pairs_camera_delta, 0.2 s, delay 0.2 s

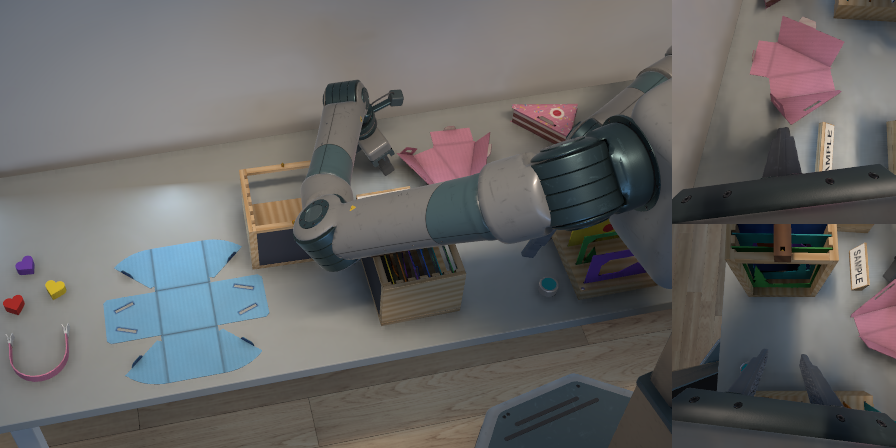R 357 24 1981, -29 61 73, -8 -78 62, 59. L 103 -116 2152, 33 43 84, 47 70 -54, 0. Base. Camera 1658, 0 -61 -79

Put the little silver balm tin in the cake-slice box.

R: position x=+55 y=+51 z=-43 rotation rx=+1.1 ry=+7.5 rz=+0.9 grip=-8 | L: position x=+0 y=+0 z=+0
